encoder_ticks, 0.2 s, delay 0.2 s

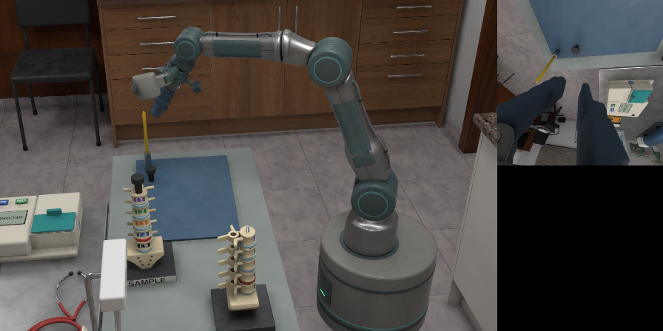R joints 22 16 78 -2 58 4, 624 -247 1130, 41 -20 -89, 43 90 0, 26. Torso joints 34. Base. Camera 614 1538 2044, -12 -84 -53, -99 14 0
2298,2230,2936,2024,2714,2094,26,34,0,0,2048

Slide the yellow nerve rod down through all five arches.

2372,2350,2781,2037,2724,2067,26,34,0,0,2048
